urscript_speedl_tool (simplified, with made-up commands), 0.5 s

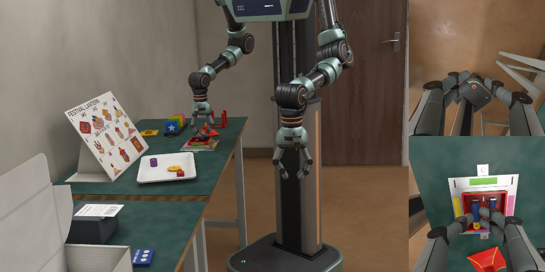R -44 525 1979, 0 100 1, -98 0 20, 8, tips 0 -14 145, 12 11 147, -12 11 147. L 226 489 1310, 0 100 -1, -100 0 6, 26, tips 0 22 146, 12 -20 146, -12 -20 146. Base. Camera 583, -2 26 97, 100 7 0

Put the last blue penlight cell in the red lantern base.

right: speedl(in_tool([-0.005, 0.001, 0.025, 0.01, -0.02, 0.00]), a=5)
right: rq_move(255)
right: set_thumb([0.000, 0.012, -0.005])
right: set_index([0.000, -0.011, -0.006])
right: set_middle([0.000, -0.008, -0.004])
left: speedl(in_tool([0.000, 0.000, 0.000, 0.00, 0.00, 0.00]), a=5)
left: rq_move(202)
left: set_thumb([0.000, 0.000, 0.000])
left: set_index([0.000, 0.000, 0.000])
left: set_middle([0.000, 0.000, 0.000])
set_base([0.000, 0.000, 0.000])
